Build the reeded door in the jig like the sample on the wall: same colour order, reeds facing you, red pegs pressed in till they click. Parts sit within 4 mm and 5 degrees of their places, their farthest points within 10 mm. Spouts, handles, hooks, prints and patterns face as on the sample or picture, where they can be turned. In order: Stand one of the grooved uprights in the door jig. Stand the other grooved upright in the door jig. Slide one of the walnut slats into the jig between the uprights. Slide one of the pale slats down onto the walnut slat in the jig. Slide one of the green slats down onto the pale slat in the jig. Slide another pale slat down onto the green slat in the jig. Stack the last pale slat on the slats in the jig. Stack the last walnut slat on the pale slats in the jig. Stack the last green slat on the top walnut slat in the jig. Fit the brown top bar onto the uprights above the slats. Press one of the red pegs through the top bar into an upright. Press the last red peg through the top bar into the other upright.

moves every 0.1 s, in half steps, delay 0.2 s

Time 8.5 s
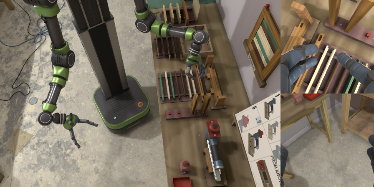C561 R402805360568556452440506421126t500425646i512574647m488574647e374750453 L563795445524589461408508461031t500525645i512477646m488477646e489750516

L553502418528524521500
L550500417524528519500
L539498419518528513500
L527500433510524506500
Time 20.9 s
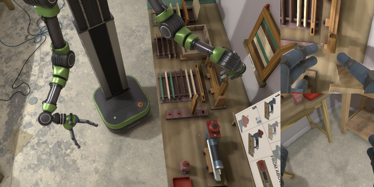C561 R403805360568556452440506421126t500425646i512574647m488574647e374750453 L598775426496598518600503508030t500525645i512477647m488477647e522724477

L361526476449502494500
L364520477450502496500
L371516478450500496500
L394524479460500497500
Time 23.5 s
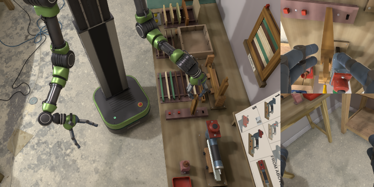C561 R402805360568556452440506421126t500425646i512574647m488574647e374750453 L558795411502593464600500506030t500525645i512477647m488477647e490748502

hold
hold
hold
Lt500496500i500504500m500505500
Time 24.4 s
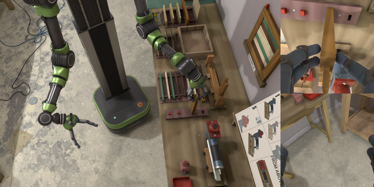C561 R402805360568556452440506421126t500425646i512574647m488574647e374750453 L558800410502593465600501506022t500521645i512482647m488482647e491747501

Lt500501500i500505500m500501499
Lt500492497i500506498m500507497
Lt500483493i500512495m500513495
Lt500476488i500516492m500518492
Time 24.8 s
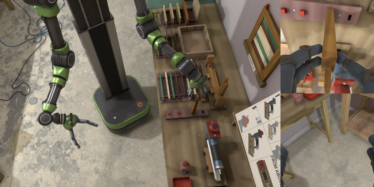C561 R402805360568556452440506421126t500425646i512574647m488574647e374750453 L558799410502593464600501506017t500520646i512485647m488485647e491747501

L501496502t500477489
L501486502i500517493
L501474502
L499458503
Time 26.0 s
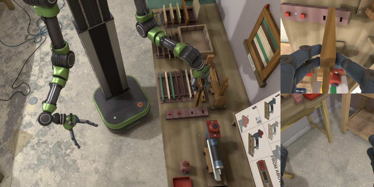C561 R402805360568556453440506421126t500425646i512574647m488574647e374750453 L563786421502593464600501506014t500517644i512485647m488486646e490748504

L558498626t500479491i500518492m500518492
L558494626
L560492625
L560488625500500500500
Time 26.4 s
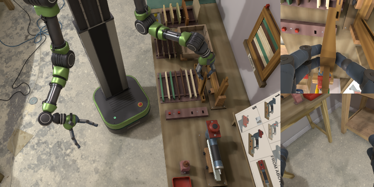C561 R403805360568556452440506421126t500425646i512574647m488574647e374750453 L572786441500593464600502507014t500517644i512486647m488486646e489750512

L558490626501502502500
L558488626
L558488626
L557488624
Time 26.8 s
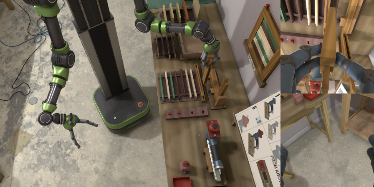C561 R403805360568556452440506421126t500425646i512574647m488574647e374750453 L582785461500593464600503507014t500517644i512486646m488486646e488750517

L555488623501500502500
L552494615
L549500601
L539510574500502500500
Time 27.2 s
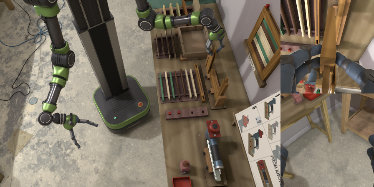C561 R403805360568556452440506421126t500425646i512574647m488574647e374750453 L591783482499593464600504506014t500517644i512486646m488486646e491750520

L528512551
L515510526
L507504512
L500500504
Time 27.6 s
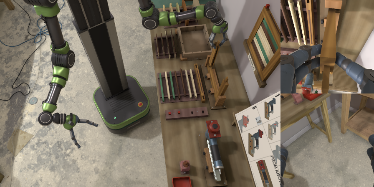C561 R403805360568556452440506421126t500425646i512574647m488574647e374750453 L597785494498593464600504505014t500517644i512486646m488486646e496749522

hold
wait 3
L497498499
hold
hold
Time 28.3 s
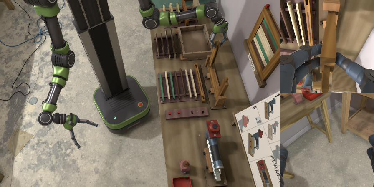C561 R403805360568556452440506421126t500425646i512574647m488574647e374750453 L598785495498593464600504505014t500517644i512486646m488486646e497749522

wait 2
L496502505
L494506506
L494508506t500480491i500519491
L496510505
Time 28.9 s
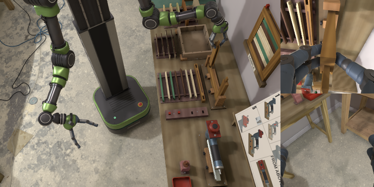C561 R403805360568556452440506421126t500425646i512574647m488574647e374750453 L598785494498593464600504505014t500517644i512486646m488486646e497749522

L497510504
L497512504
L498514501
L498518501
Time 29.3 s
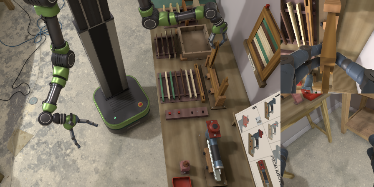C561 R403805360568556452440506421126t500425646i512574647m488574647e374750453 L597787495498593464600504505014t500517644i512486646m488486646e496749522

L498522501
L497524502
L497522502
L498516501
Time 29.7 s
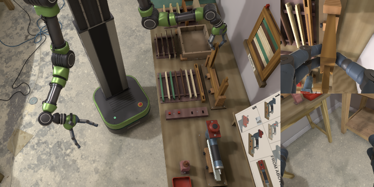C561 R403805360568556452440506421126t500425646i512574647m488574647e374750453 L597790495498593464600504505014t500517644i512486646m488486646e495749522

hold
L499502503
hold
hold
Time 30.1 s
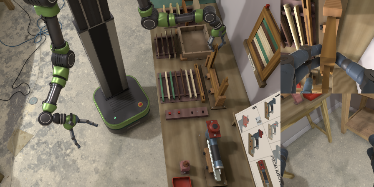C561 R403805360568556452440506421126t500425646i512574647m488574647e374750453 L597793495498593464600504505014t500517644i512486646m488486646e495749522

hold
L498500501t500485494i500514494m500514495
Lt500495498i500505498m500505498
Lt500501500i500499500m500499500
Lt500502500i500498500m500498500
Lt500503500i500497500m500497500
Lt500503500i500496500m500496500
Lt500503500
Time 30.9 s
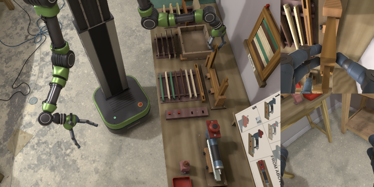C561 R403805360568556452440506421126t500425646i512574647m488574647e374750453 L597794495498593464600504505018t500519644i512484647m488484647e495749522

Li500496500m500495500
L499496503t500501501i500497500
L499486507
L500470512t500501501
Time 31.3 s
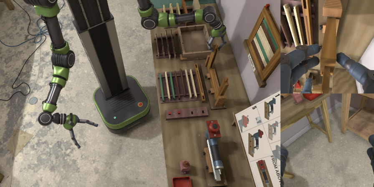C561 R403805360568556452440506421126t500425646i512574647m488574647e374750453 L597794495498593464600504505026t500523644i512480647m488479647e495749522

L501442518i500499500
L500418521
L498410522500498500500
L494420517501494502500
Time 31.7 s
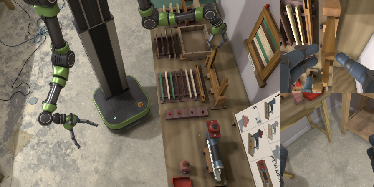C561 R403805360568556452440506421126t500425646i512574647m488574647e374750453 L597788496498593464600504505028t500523646i512478647m488478647e495749522

L483450511500480504500
L474482507501466506500
L461516503499450510500
L452538499500438512500
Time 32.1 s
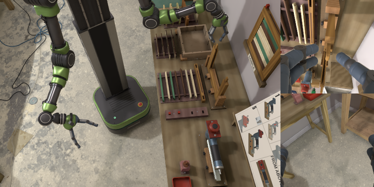C561 R403805360568556452440506421126t500425646i512574647m488574647e374750453 L596776499500593464599505511029t500523646i512478647m488478647e497749523

L448550497498430513500
L447554495498428513500
L449556494497426511500
L449556491497426511500
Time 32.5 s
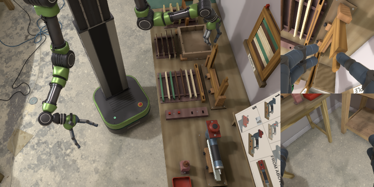C561 R403805360568556452439506421126t500425646i512574647m488574647e374750453 L589782499506593464589511544029t500523646i512478647m488478647e489751522

L452558488495426512500
L455558484495426512500
L455558481493426513500
L455558477493426513500
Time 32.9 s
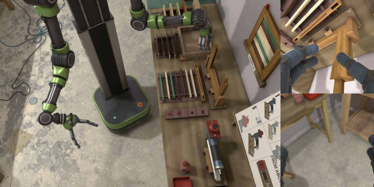C561 R403805360568556452439506421126t500425646i512574647m488574647e374750453 L581792497514593467563518576029t500523646i512478647m488478647e480751523

L458558473493426513500
L460558469492426511500
L463558466492426511500
L463558463491426512500
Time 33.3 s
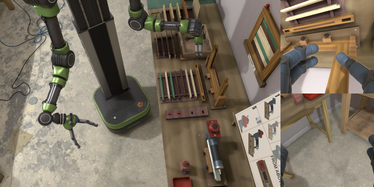C561 R403805360568556452440506421126t500425646i512574647m488574647e374750453 L574802492521593471525524594029t500523646i512478647m488478647e477752523

L464556460491426512500
L464556460491426512500
L463552461492426511500
L463550461492426511500
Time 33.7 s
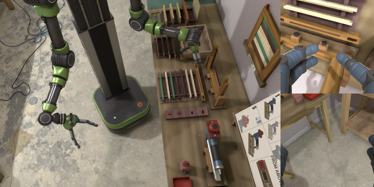C561 R403805360568556452440506421126t500425646i512574647m488574647e374750453 L568811486527593476483529594029t500523646i512478647m488478647e479751522

L462546464494426510500
L463544466494426510500
L463540466494426510500
L462538469493426513500
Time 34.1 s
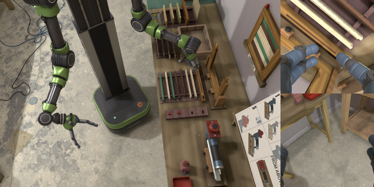C561 R403805360568556452440506421126t500425646i512574647m488574647e374750453 L562820480530594485444530577029t500523646i512478647m488478647e482751520

L462534469493426513500
L463530470494426515500
L461528471494426515500
L460530474493428516500
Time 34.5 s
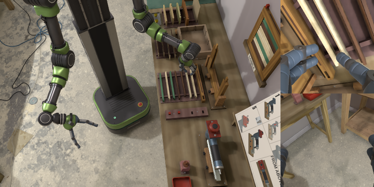C561 R403805360568556452440506421126t500425646i512574647m488574647e374750453 L556826474528596494416528546029t500523646i512478647m488478647e485751517

L465536478492434514500
L471542482492442511500
L480544488493460508500
L487540493496476505500
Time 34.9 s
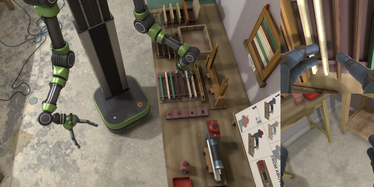C561 R403805360568556452440506421126t500425646i512574647m488574647e374750453 L550832469522598501403521508029t500523646i512478647m488478647e487750515

L495526498
hold
hold
L499500503
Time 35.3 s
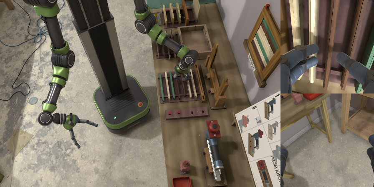C561 R403805360568556452440506421126t500425646i512574647m488574647e374750453 L548838468519598502402519494029t500523646i512478647m488478647e488750515

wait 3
Lt500496500i500504500m500504500
Lt500495500i500505500m500505500
Lt500495500i500505500m500505500
Lt500495500i500505500m500505500
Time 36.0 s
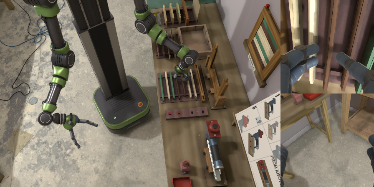C561 R403805360568556452440506421126t500425646i512574647m488574647e374750453 L548838468519598502402519494025t500522646i512479647m488479647e488750515

Lt500494498i500504499m500504499
Lt500498500i500502500m500503500
Lt500496499i500503499m500504499
L500508500499500498500t500502500i500499500m500499500
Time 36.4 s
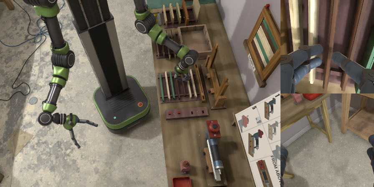C561 R403805360568556452440506421126t500425646i512574647m488574647e374750453 L548838468519598502402519494013t500515645i512485646m488485646e488750515

L500518500498500497500t500501500i500500501m500499500
L500526500t500502501i500500501
L498530501500500496500
L498528501
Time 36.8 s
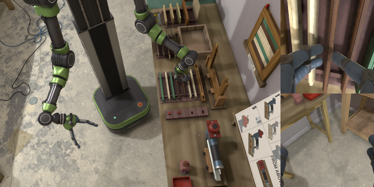C561 R403805360568556452440506421126t500425646i512574647m488574647e374750453 L548840468520598501402520494013t500516645i512485647m488485646e489750514

L499524503
L501514502
L501506502
hold
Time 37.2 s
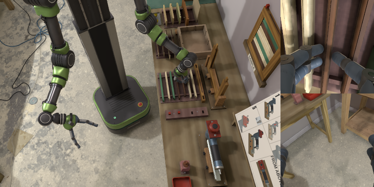C561 R403805360568556452440506421126t500425646i512574647m488574647e374750453 L548844468521598501402521494014t500516646i512486647m488485646e489750514

hold
hold
Lt500495500i500506500m500504501
hold
Lt500495500i500506500m500505500
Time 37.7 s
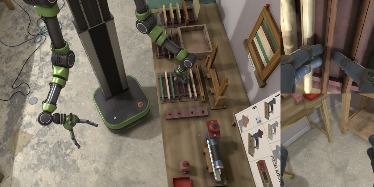C561 R403805360568556452440506421126t500425646i512574647m488574647e374750453 L548845468521598501402521494013t500516646i512486647m488485646e490750513

Lt500498499i500503499m500502499
Lt500491496i500508496m500507497
Lt500483491i500514493m500512494
Lt500478488i500518491m500516492
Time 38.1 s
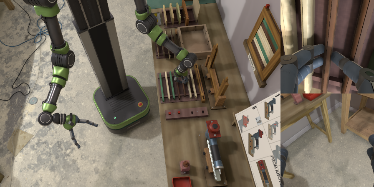C561 R402805360568556452440506421126t500425646i512574647m488574647e374750453 L548845468521598501402521494009t500514646i512488648m488488647e490750513

Lt500479489m500516493
L498492501t500480490
L498480501i500518492
L501462502500504500500
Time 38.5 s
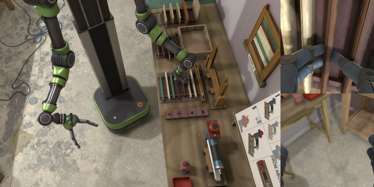C561 R403805360568556452440506421126t500425646i512574647m488574647e374750453 L548845468521598501402521494006t500512645i512489647m488489646e490750513

L503442501500508500500
L510434501499520498500
L516438500500536496500
L525452500501554493500
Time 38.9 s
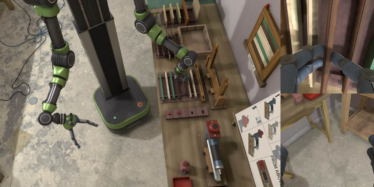C561 R403805360568556452440506421126t500425646i512574647m488574647e374750453 L549839468521598501402521496006t500512645i512489647m488489646e488750515

L531462499501564493500
L536468498501570493500
L538468499501572493500
L538466499501574493500
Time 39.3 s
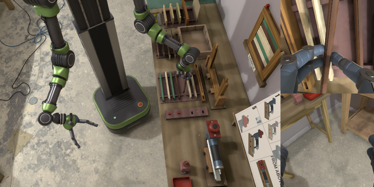C561 R402805360568556452440506421126t500425646i512574647m488574647e374750453 L553831467524597494406525525006t500512645i512489647m488489646e487750515

L537464500499574494500
L537460500500574496500
L539458501500574496500
L539454501501574497500
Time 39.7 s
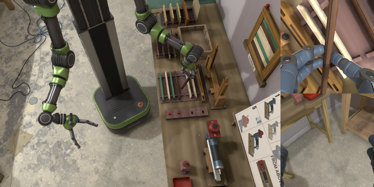C561 R403805360568556452440506421126t500425646i512574647m488574647e374750453 L559825467523596483425528560006t500512645i512489647m488489646e490750514

L539450501503574498500
L538444499503574498500
L539440501505574497500
L539436501506574499500
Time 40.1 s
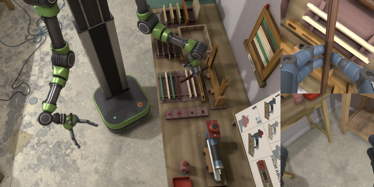C561 R403805360568556452440506421126t500425646i512574647m488574647e374750453 L566818467515596476457529586006t500512645i512489647m488489646e492749513

L541430500508574498500
L541428500510574497500
L538428499510574497500
L537430497510574497500
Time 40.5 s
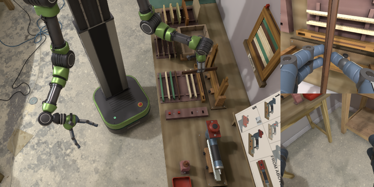C561 R403805360568556452440506421126t500425646i512574647m488574647e374750453 L572807466506597475496526597006t500512645i512489647m488489646e496748510

L537430497507574496500
L537432496505574497500
L537434496505574497500
L536436494505574497500
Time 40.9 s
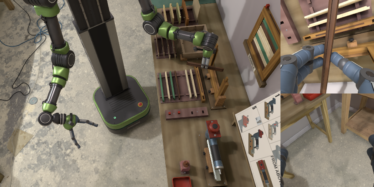C561 R403805360568556452440506421126t500425646i512574647m488574647e374750453 L579796466497598479537521591006t500512645i512489647m488489646e500747508

L537436493505574497500
L536438491505574497500
L535438490505574497500
L534440490505574497500
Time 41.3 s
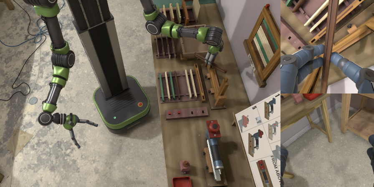C561 R403805360568556452440506421126t500425646i512574647m488574647e374750453 L585786465490598484571518568006t500512645i512489647m488489646e504745506

L533440489505574497500
L536448491505570497500
L541458491505564497500
L543474495503550498500
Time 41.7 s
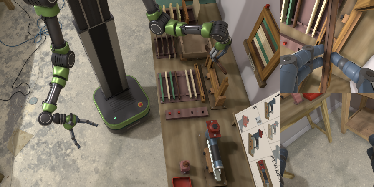C561 R403805360568556452440506421126t500425646i512574647m488574647e374750453 L590776463487599492593515533006t500512645i512489647m488489646e509743504

L542492497502532499500
L532502500
hold
hold
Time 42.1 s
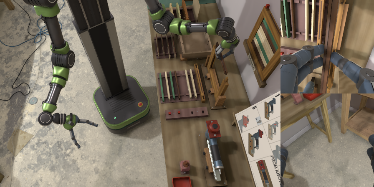C561 R403805360568556452440506421126t500425646i512574647m488574647e374750453 L597772462486599498599514507006t500512645i512489647m488489646e515740502

hold
hold
L499502503503500501500
L499506503504498500500
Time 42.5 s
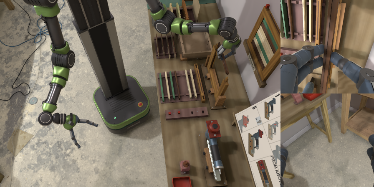C561 R403805360568556452440506421126t500425646i512574647m488574647e374750453 L599773462486599498599514506006t500512645i512489647m488489646e516739502

L501512502
L499516503t500481491i500519491
L499520503
L497526504
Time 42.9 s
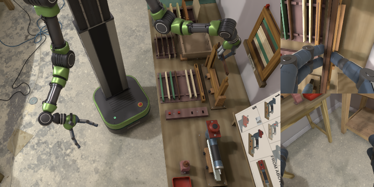C561 R403805360568556452440506421126t500425646i512574647m488574647e374750453 L599774462486599500599514507006t500512645i512489647m488489646e516739501

L498532501
L498540501
L498538501
L497540502
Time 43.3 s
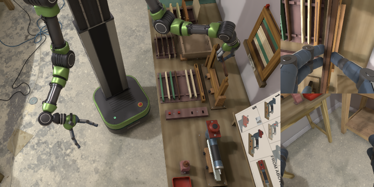C561 R403805360568556452440506421126t500425646i512574647m488574647e374750453 L599779462486599500599514508006t500512645i512489647m488489646e516739502

L497558502
L499582503
L499602503
L499610503
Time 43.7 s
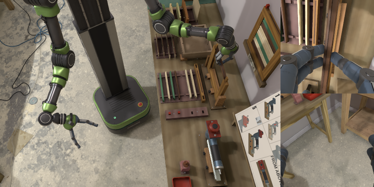C561 R403805360568556452440506421126t500425646i512574647m488574647e374750453 L599787462486599500599514507006t500512645i512489647m488489646e515740502

L498612501
L498612501
L498610501
L498610501
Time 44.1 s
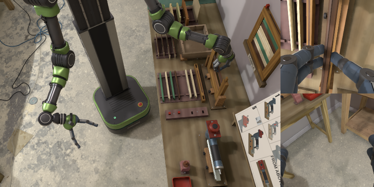C561 R403805360568556452440506421126t500425646i512574647m488574647e374750453 L599805462486599500599514508006t500512645i512489647m488489646e514740503

L497612502
L497606502
L497580502
L498550501
